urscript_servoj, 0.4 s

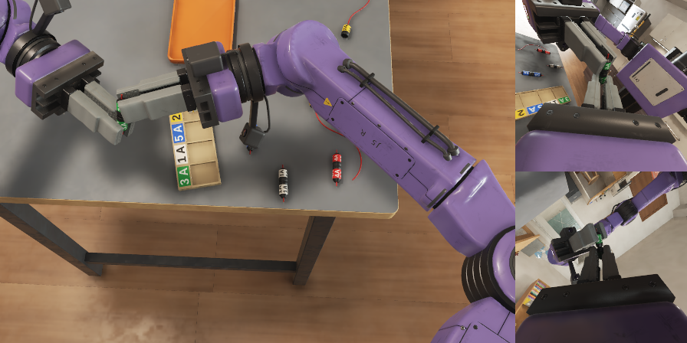R joints 88 50 94 89 15 -71 -46, 523 -57 190, -16 99 -3, -92 -14 37, 11. L joints 98 7 67 41 60 -131 152, 512 -35 157, -71 -69 -12, -67 62 42, 11. Torso joints 577. Camera 200 -170 769, 36 -4 -93, -11 -99 0
servoj([1.5311, 0.8760, 1.6331, 1.5586, 0.2672, -1.2385, -0.7984]) # right
rq_move(224) # right
servoj([1.7045, 0.1234, 1.1667, 0.7137, 1.0527, -2.2815, 2.6510]) # left
rq_move(226) # left
set_torso([0.577])

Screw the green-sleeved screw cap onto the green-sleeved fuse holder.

servoj([1.5355, 0.8698, 1.6292, 1.5524, 0.2646, -1.2496, -0.7886]) # right
rq_move(197) # right
servoj([1.7051, 0.1230, 1.1680, 0.7104, 1.0546, -2.2839, 2.6528]) # left
rq_move(255) # left
